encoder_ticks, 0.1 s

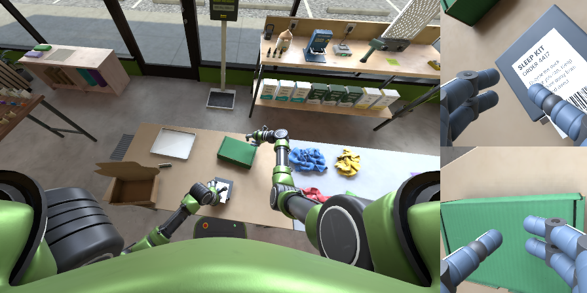R joints 13 15 69 63 -73 81, 626 -202 951, 29 29 -91, -33 -86 -38, 20, tips 0 -19 145, 12 17 146, -12 18 147. L joints -41 -26 113 18 -73 57, 325 22 943, 61 -11 -79, -73 -48 -49, 26, tips 0 22 146, 12 -21 147, -12 -21 147. Torso joints 817. Base. Head 0 60. Camera 99 -1 1805, 50 0 -87, 0 -100 0
2197,2216,2829,2770,1223,2975,20,0,-19,145,12,17,146,-12,18,147,1580,1754,3339,2256,1221,2695,26,0,22,146,12,-21,147,-12,-21,147,817,0,0,2048,2049,2733

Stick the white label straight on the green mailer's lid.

2196,2217,2828,2769,1225,2974,19,0,-19,146,12,18,147,-12,18,147,1387,1681,3351,2114,1292,2697,26,0,22,145,12,-21,147,-12,-21,147,817,0,0,2048,2049,2733
